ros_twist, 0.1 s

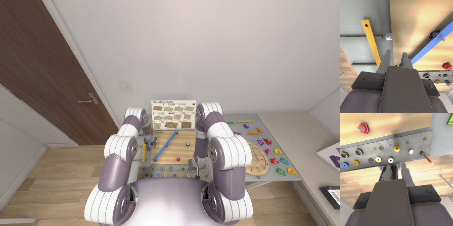R 256 -169 129, 1 0 -100, 1 -100 0, 28. L 458 139 67, 1 0 -100, -21 -98 0, 32. Base. Camera 23 -1 955, 67 -1 -74, -2 -100 0

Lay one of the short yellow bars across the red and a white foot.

right_twist: {linear: {x: 0.000, y: 0.000, z: 0.000}, angular: {x: 0.00, y: 0.00, z: 0.00}}
right_gripper: {position: 0.028}
left_twist: {linear: {x: -0.067, y: 0.200, z: -0.055}, angular: {x: -0.06, y: -0.02, z: 0.71}}
left_gripper: {position: 0.032}
cmd_vel: {linear: {x: 0.000, y: 0.000}, angular: {z: 0.00}}
